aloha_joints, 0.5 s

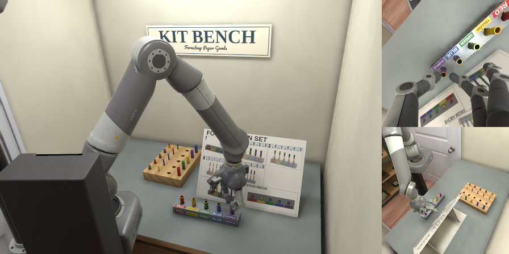R joints 59 29 -4 119 1 37 -110, 290 -400 91, 5 3 -100, 87 48 6, 19, tips 0 -23 175, 30 95 176, 0 19 178, -30 96 176. Torso joints 799. Base. Camera -603 -365 875, 89 10 -45, 8 -100 -6
[1.025, 0.512, -0.072, 2.082, 0.018, 0.651, -1.915, 0.12, 0.000, -0.023, 0.175, 0.030, 0.095, 0.176, 0.000, 0.019, 0.178, -0.030, 0.096, 0.176, 0.799, 0.000, 0.000, 0.000]

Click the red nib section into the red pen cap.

[0.855, 0.322, -0.062, 2.303, 0.013, 0.600, -1.712, 0.18, 0.000, -0.027, 0.175, 0.030, 0.124, 0.158, 0.000, 0.024, 0.178, -0.030, 0.124, 0.158, 0.799, 0.000, 0.000, 0.000]
